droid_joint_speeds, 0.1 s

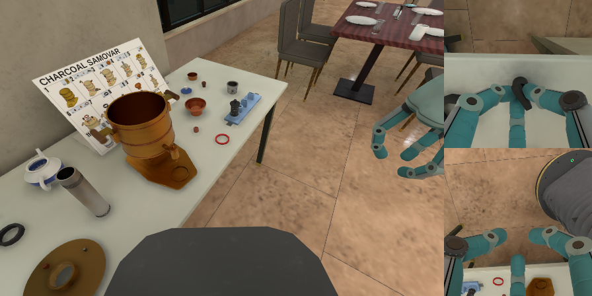R joints 126 67 -92 129 -107 132 85, 312 -308 309, 0 0 -100, -38 92 0, 31, tips 0 -23 147, 20 11 147, -21 12 147. L joints 95 91 -113 77 -111 86 49, 319 677 32, 0 0 -100, 3 100 0, 6, tips 0 15 147, 8 -6 146, -7 -5 147. Torso joints 256. Base. Camera 103 0 570, 67 -1 -74, -2 -100 0

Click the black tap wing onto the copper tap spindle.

[0.00, 0.00, 0.00, 0.00, 0.00, 0.00, 0.00, 0.78, 0.000, 0.000, 0.000, 0.000, 0.000, 0.000, 0.000, 0.000, 0.000, 0.00, 0.00, 0.00, 0.00, 0.00, 0.00, 0.00, 0.81, 0.000, -0.067, -0.058, -0.064, 0.040, -0.083, 0.067, 0.041, -0.092, 0.000, 0.000, 0.000, 0.00]
